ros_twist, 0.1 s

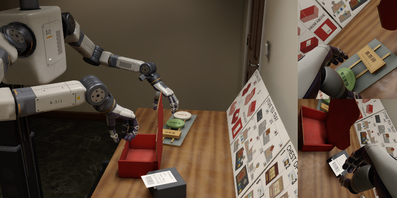R 447 -256 275, 0 0 -100, 57 82 0, 16, tips 15 31 124, 21 62 125, 4 62 125, -12 63 122, -28 65 109. L 513 357 128, -3 -10 -99, -95 30 -1, 87, tips 15 4 124, 21 -97 125, 4 -98 125, -13 -98 122, -27 -98 106. Base. Camera 722 -1237 786, -17 92 -35, 99 17 -2

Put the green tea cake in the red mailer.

right_twist: {linear: {x: 0.000, y: 0.000, z: 0.000}, angular: {x: 0.00, y: 0.00, z: 0.00}}
right_gripper: {position: 0.016}
right_thumb: {thumb_x: 0.000, thumb_y: 0.000, thumb_z: 0.000}
right_index: {index_x: 0.000, index_y: 0.000, index_z: 0.000}
right_middle: {middle_x: 0.000, middle_y: 0.000, middle_z: 0.000}
right_ring: {ring_x: 0.000, ring_y: 0.000, ring_z: 0.000}
right_little: {little_x: 0.000, little_y: 0.000, little_z: 0.000}
left_twist: {linear: {x: 0.083, y: 0.074, z: -0.053}, angular: {x: -0.01, y: 0.01, z: 0.19}}
left_gripper: {position: 0.096}
left_thumb: {thumb_x: 0.000, thumb_y: 0.033, thumb_z: -0.016}
left_index: {index_x: 0.000, index_y: -0.044, index_z: -0.021}
left_middle: {middle_x: 0.000, middle_y: -0.030, middle_z: -0.015}
left_ring: {ring_x: 0.000, ring_y: -0.027, ring_z: -0.014}
left_little: {little_x: 0.000, little_y: -0.030, little_z: -0.020}
cmd_vel: {linear: {x: 0.000, y: 0.000}, angular: {z: 0.00}}
